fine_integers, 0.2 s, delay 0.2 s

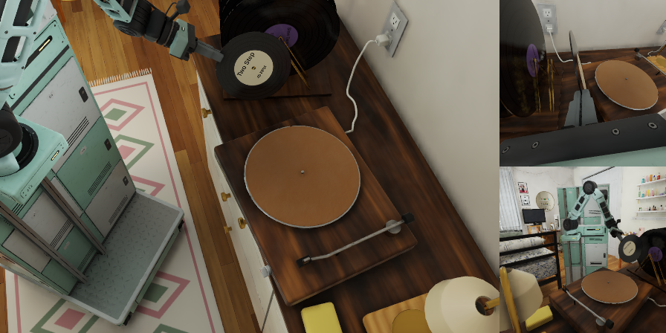R 520 327 264, 82 30 -49, 49 -81 33, 1. Camera 900 -367 1090, -18 46 -87, 91 41 2
51999,32679,26448,25168,9610,15805,106

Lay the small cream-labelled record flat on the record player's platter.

61256,27711,24490,22126,11667,12558,5
